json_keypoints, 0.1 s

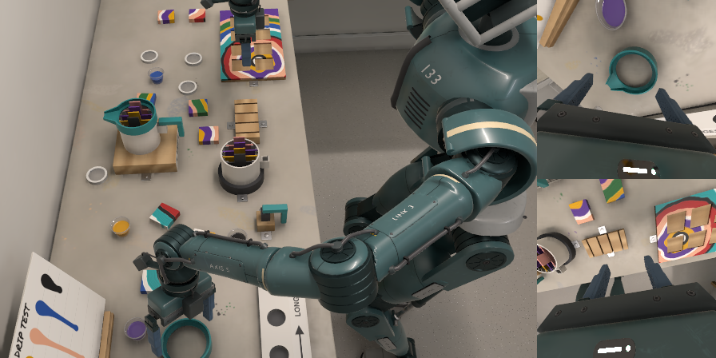R 485 -248 986, 0 1 -100, 13 -99 -1, 60. L 539 417 872, 2 30 -95, -64 -73 -24, 110. Base. Camera 345 828 1887, 5 -61 -79, -100 -8 0
{"right": {"points": [485.0, -248.4, 1105.9, 479.6, -208.0, 986.1, 489.8, -287.5, 985.6]}, "left": {"points": [537.1, 380.8, 986.5, 497.4, 369.8, 856.3, 581.2, 464.1, 887.7]}, "base": [0.0, 0.0, 0.000]}

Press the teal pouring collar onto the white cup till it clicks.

{"right": {"points": [485.1, -248.1, 1106.1, 479.6, -207.8, 986.3, 489.8, -287.3, 985.9]}, "left": {"points": [538.8, 380.6, 986.1, 489.6, 376.5, 858.9, 588.0, 457.4, 884.5]}}
